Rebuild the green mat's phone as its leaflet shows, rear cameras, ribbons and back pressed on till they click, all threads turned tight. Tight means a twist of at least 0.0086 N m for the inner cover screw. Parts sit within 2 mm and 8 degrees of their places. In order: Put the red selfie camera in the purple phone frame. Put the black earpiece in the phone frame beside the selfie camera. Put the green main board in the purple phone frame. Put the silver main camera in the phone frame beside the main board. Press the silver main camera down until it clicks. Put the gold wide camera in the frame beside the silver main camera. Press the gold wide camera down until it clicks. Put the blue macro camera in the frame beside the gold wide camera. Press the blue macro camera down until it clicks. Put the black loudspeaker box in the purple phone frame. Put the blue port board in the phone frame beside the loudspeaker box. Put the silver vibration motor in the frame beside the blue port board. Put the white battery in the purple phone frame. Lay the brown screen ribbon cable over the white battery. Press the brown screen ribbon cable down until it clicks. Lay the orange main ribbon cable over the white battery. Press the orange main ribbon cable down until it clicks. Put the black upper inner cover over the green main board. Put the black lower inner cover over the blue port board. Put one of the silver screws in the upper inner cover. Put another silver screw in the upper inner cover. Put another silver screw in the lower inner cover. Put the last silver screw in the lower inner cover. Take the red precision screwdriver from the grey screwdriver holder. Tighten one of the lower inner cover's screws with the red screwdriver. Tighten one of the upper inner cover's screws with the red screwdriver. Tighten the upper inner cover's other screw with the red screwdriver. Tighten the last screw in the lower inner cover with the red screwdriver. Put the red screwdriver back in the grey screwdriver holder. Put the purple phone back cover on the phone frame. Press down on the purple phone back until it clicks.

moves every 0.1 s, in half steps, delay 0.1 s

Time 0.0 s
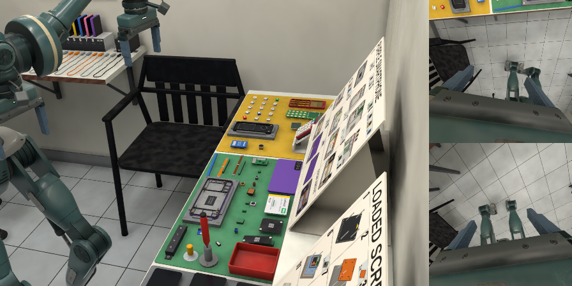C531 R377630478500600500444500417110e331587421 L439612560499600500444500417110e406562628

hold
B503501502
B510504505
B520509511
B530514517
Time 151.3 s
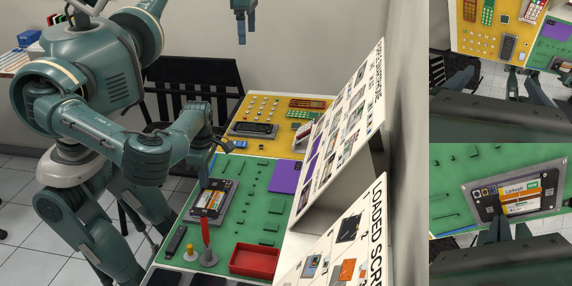C531 R478683502500600500471500404003e458615431 L514612592499600500471500404110e463562647

hold
R500500500
hold
R500502500
R498502501
hold
R499502498
hold
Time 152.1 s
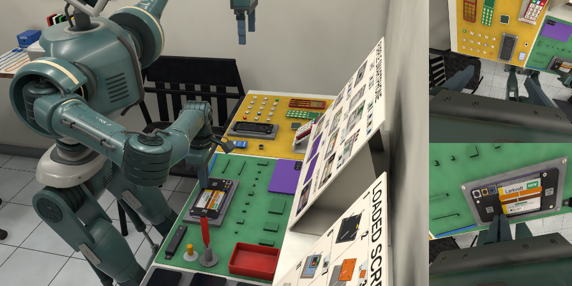C531 R477683502500600500471500404003e458615432 L514612592499600500471500404110e462562646

hold
R502502499
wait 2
R503502501
R501502502
hold
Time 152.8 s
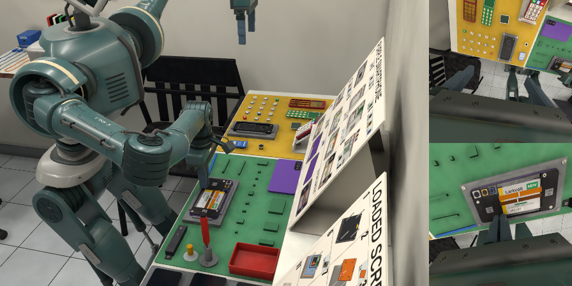C531 R478683502500600500471500404003e458615431 L514612592499600500471500404110e462562646

R498500501
hold
R500502500
hold
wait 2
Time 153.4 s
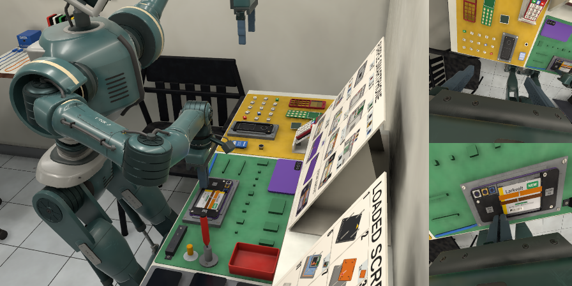C531 R477683502500600500471500404003e458615432 L514612592499600500471500404110e463562646

hold
R502502499
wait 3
R500500500
hold
R500502500
R499502498
hold
hold
R500500500
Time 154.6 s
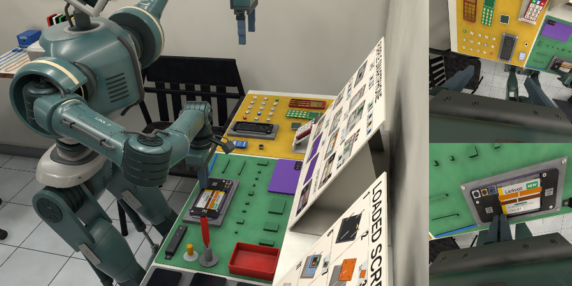C531 R477683502500600500471500404003e457615431 L514612592499600500471500404110e463562646

R502500499
R503502501
hold
R501502502
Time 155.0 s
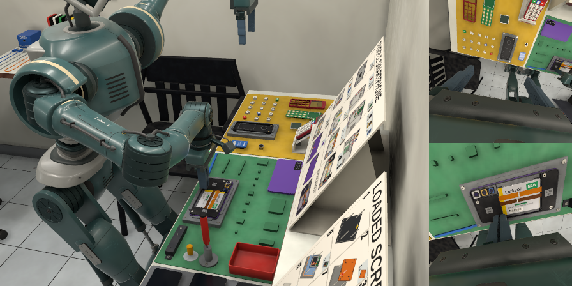C531 R478683502500600500471500404003e457615431 L514612592499600500471500404110e463562646

R501502502
R499500503
R499500503
R498502501
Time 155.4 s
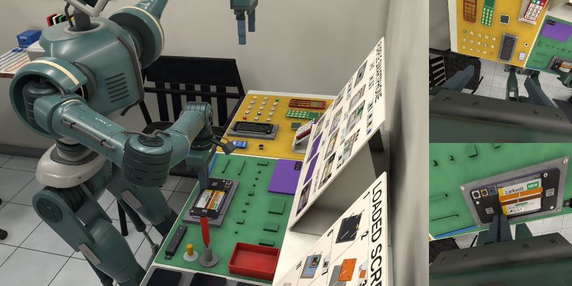C531 R478684502500600500470500404003e458615432 L514612592499600500471500404110e462562646

hold
R497502499
R499502498
hold
R501502497
R502502499
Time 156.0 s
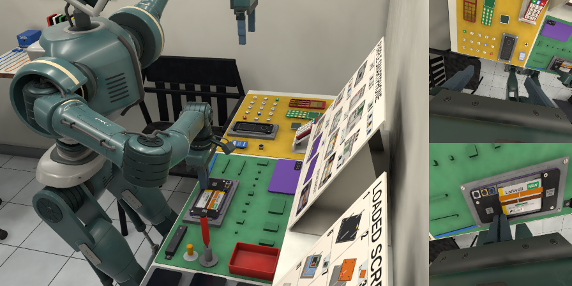C531 R478684502500600500471500404003e457615431 L514612592499600500471500404110e463562647

R503502501
hold
R500502500
hold
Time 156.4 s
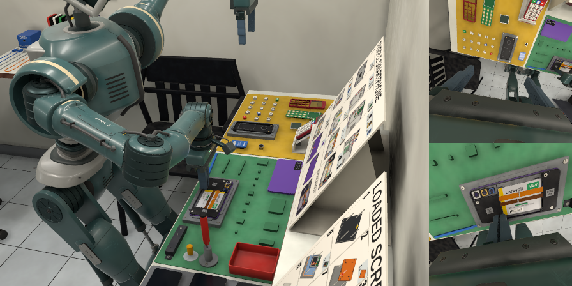C531 R478684502500600500471500404003e458615432 L514612592499600500471500404110e462562646

hold
hold
hold
R500502500500500500510
R500502500500500500509
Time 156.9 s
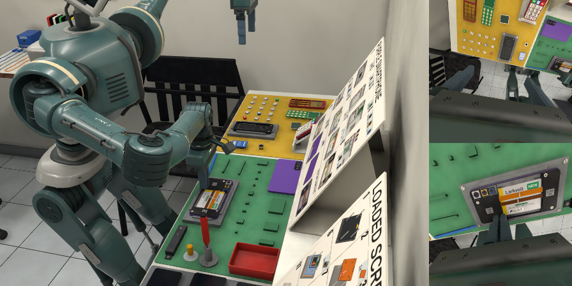C531 R478684502500600500471500404003e458615432 L514612592499600500471500404110e463562646

hold
hold
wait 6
R499490498
R497482490
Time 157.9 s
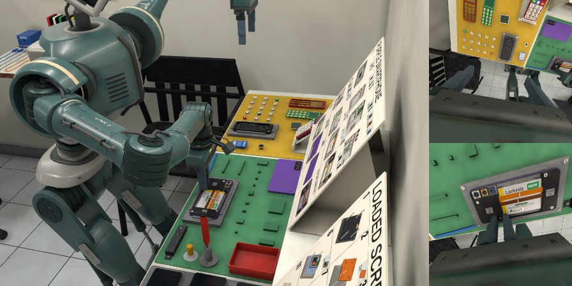C531 R478684502500600500471500404012e458615432 L514612592499600500471500404110e463562646

R490480468
R481486444
R474492422
R471498408
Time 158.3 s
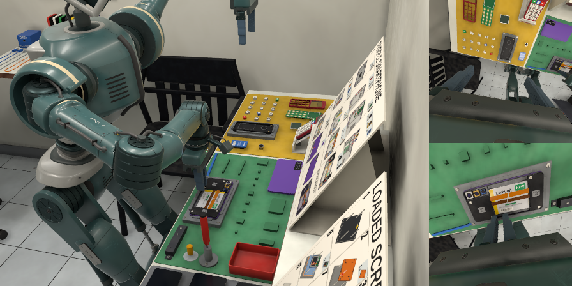C531 R475680496500600500471500404012e453613426 L514612592499600500471500404110e463562646

R469500405
R469502409
R473502420
R477502430499500498500
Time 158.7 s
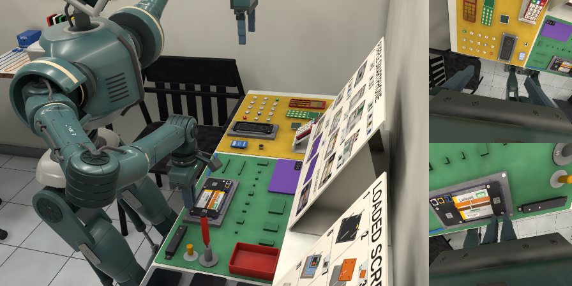C531 R468680476500600501471501404012e434610411 L514612592499600500471500404110e463562647

R482502443
R486506457
R492510475
R496512489
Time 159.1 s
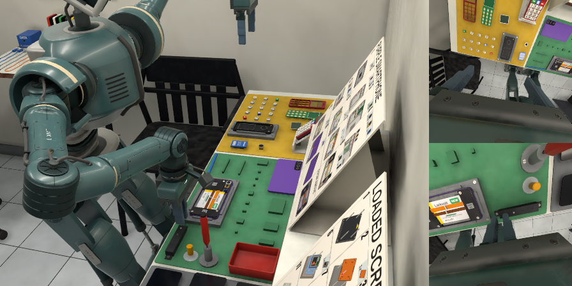C531 R464681464501600501471501404012e420609405 L514612592499600500471500404110e462562647

R500508496
hold
R500502500
hold
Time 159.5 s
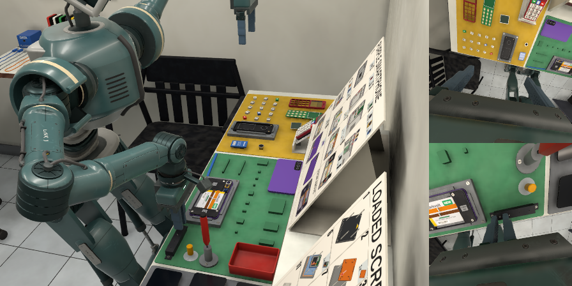C531 R464682463501600500471501404012e419610405 L514612592499600500471500404110e463562646

hold
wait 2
R501506502501500502500
R499512503
R499514503499500503500
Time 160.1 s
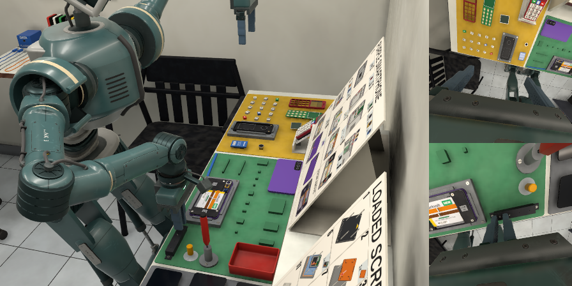C531 R464683463501600501471501404012e419610405 L514612592499600500471500404110e463562646

R498512501
hold
hold
hold
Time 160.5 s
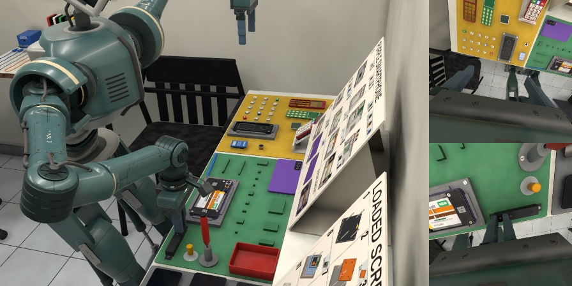C531 R463685463500600500471500404012e420611406 L514612592499600500471500404110e463562646

hold
hold
hold
hold
R500500500500500500488
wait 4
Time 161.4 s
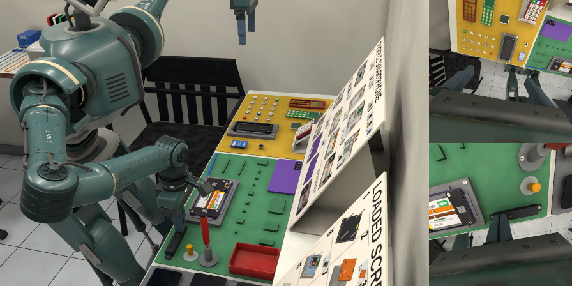C531 R463685463500600500471500404003e420611406 L514612592499600500471500404110e463562646

hold
R500490500
R504480502e505486501
R516474511
R534474522501500502500
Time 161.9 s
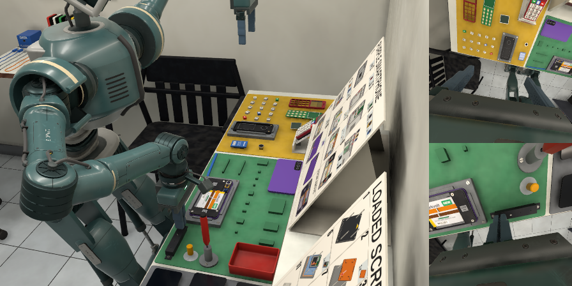C531 R464682463500600500471500404003e420610405 L514612592499600500471500404110e463562646

R553482534
R567492542
R564500541
R557502536
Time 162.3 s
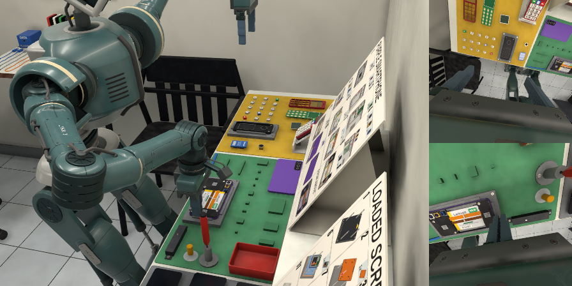C531 R476679470499600501471500404003e432609410 L514612592499600500471500404110e463562646

R544502527
R534504522
R520508514
R510510506
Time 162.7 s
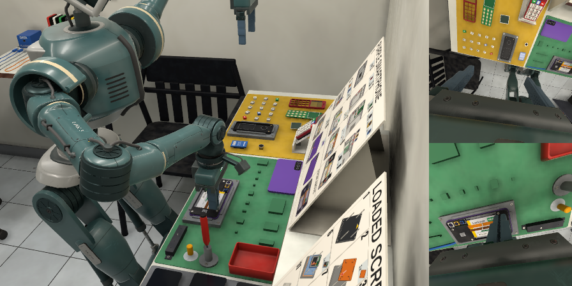C531 R485680476499600500471500404003e442610416 L514612592499600500471500404110e462562646

R503508501
hold
hold
hold
hold
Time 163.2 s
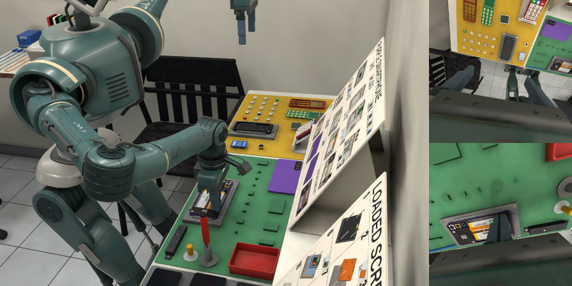C531 R485681476499600501471500404003e443611417 L514612592499600500471500404110e463562646

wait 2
R500506500
R502512499
R502512499
R500508500
R500504500499500498500
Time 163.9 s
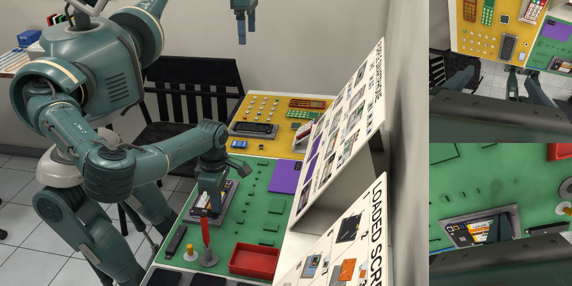C531 R485683476499600501471500404003e443612417 L514612592499600500471500404110e463562646

R500502500
hold
hold
hold
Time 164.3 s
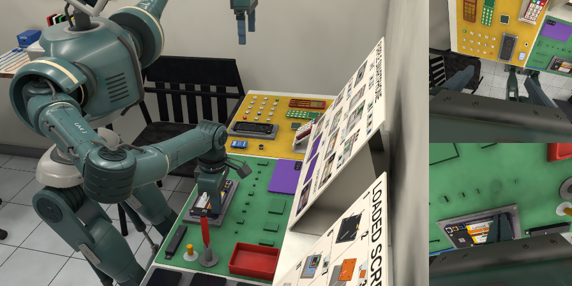C531 R485684476500600500471500404003e443612417 L514612592499600500471500404110e463562646

R500500500500500500510
R500500500500500500509
hold
hold
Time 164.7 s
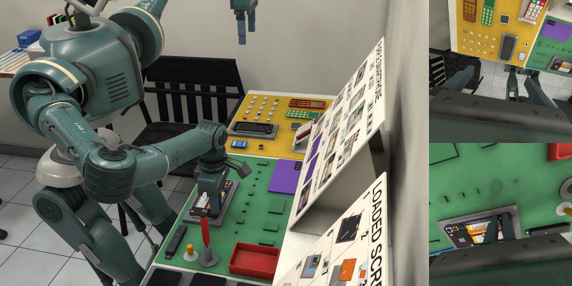C531 R485684476500600500471500404013e443612417 L514612592499600500471500404110e463562646

hold
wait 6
R497492499
R491482493
R476480479
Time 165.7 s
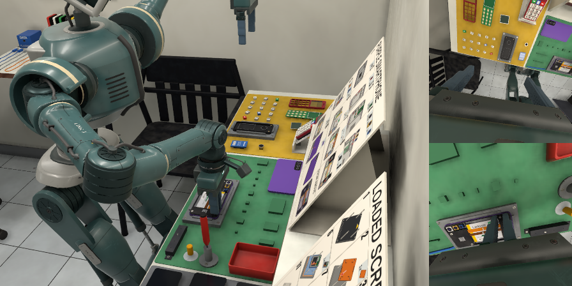C531 R485683476500600500471500404012e443612417 L514612592499600500471500404110e463562646

R460488464
R442494451e433486458
R434498444
R437500449
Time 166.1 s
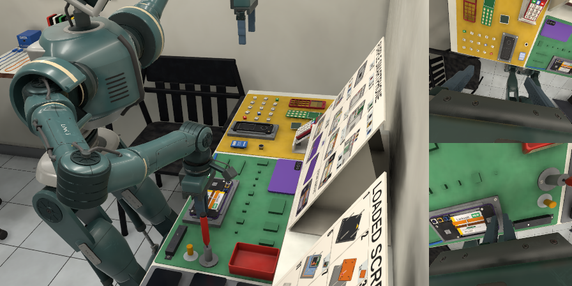C531 R475680468500600500471500404012e434609411 L514612592499600500471500404110e463562647

R446502456
R458504465
R467506473
R478508483
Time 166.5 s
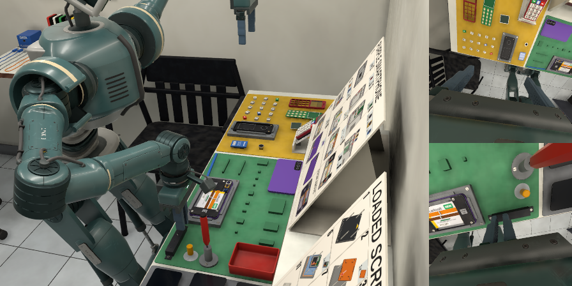C531 R464681459500600500471500404012e418608405 L514612592499600500471500404110e463562647

R488510491
R495508496
hold
hold
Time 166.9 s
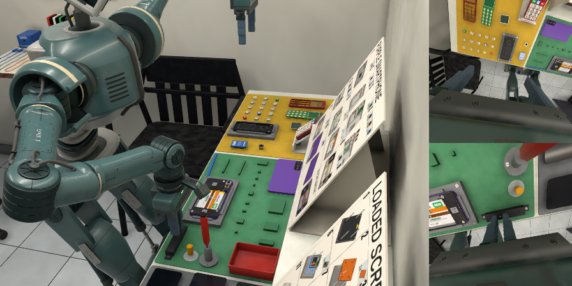C531 R462682457500600500471500404012e414609404 L514612592499600500471500404110e463562647

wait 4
R501508502
R501514502
R498516501
R498512501
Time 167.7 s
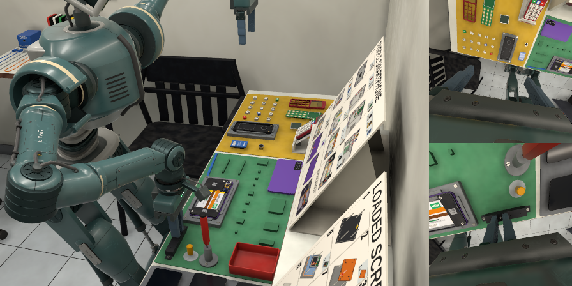C531 R462684458500600500471500404012e414609404 L514612592499600500471500404110e463562647

hold
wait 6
R500500500500500500488
hold
hold
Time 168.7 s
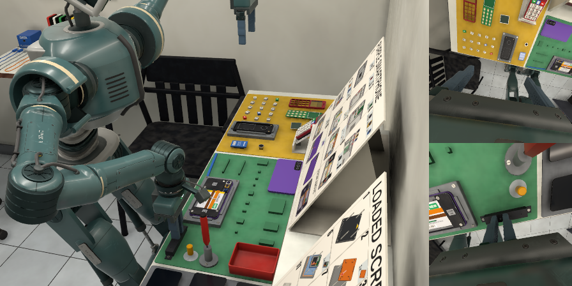C531 R462685458500600500471500404011e414610404 L514612592499600500471500404110e463562647

hold
hold
hold
R500488500
R502478503
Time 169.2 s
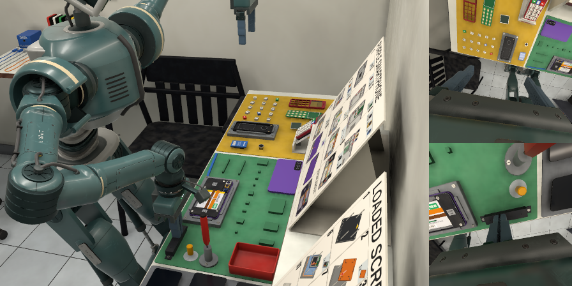C531 R462685458500600500471500404003e414610404 L514612592499600500471500404110e463562647

R511472526
R519476551501500502500
R526484566e574498523
R527494568e580498532
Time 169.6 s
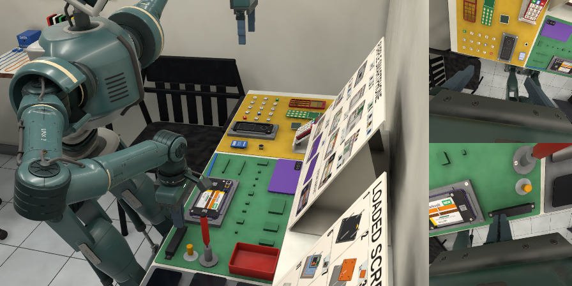C531 R464680463499600500471500404003e420609405 L514612592499600500471500404110e463562647

R522502559
R517504548
R511508531
R506512515
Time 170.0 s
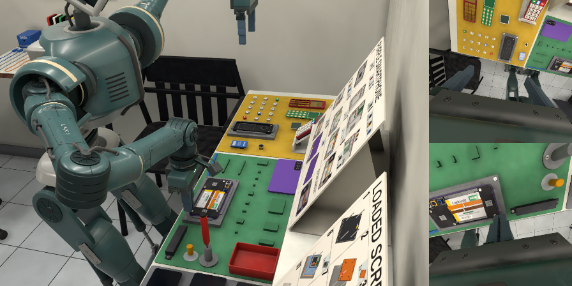C531 R469680475499600500470500404003e434609411 L514612592499600500471500404110e463562647

hold
hold
R500500500
hold
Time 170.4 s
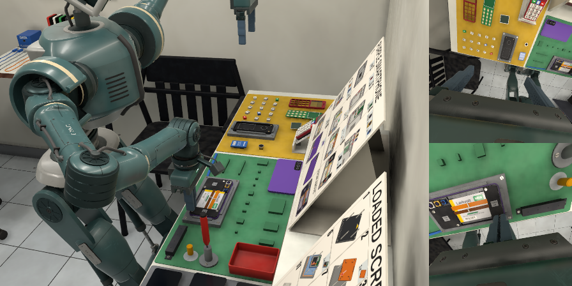C531 R470681477499600501471500404003e436611413 L514612592499600500471500404110e463562647

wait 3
R500506500
R500512500499500498500
R500512500
R500508500
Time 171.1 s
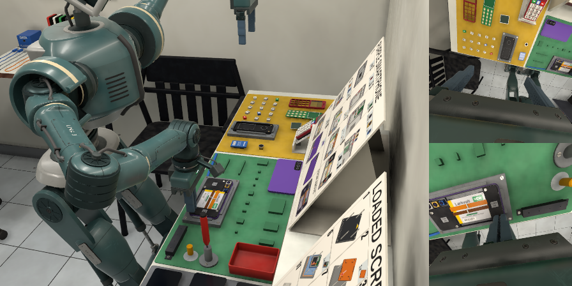C531 R470683477500600500471500404003e436611413 L514612592499600500471500404110e463562647

hold
R500502500
hold
hold
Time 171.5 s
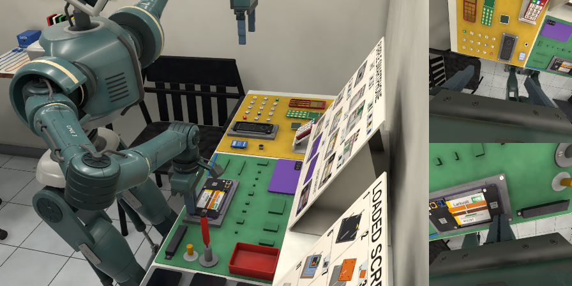C531 R470684477500600500471500404003e436612413 L514612592499600500471500404110e463562647

hold
R500500500500500500510
R500500500500500500509
hold
hold
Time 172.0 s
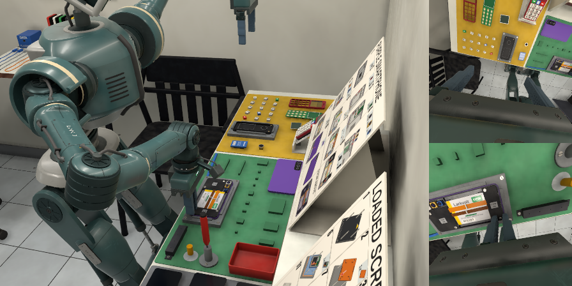C531 R470684477500600500471500404012e436612413 L514612592499600500471500404110e463562647

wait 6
R500500500500500500516
R500490500
R501474497
R500452493
R501438483
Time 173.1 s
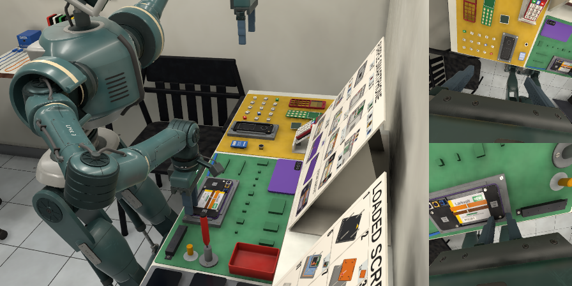C531 R470681477500600500471500404028e436611412 L514612592499600500471500404110e463562647

R505444453
R508460420
R509480402
R508494400
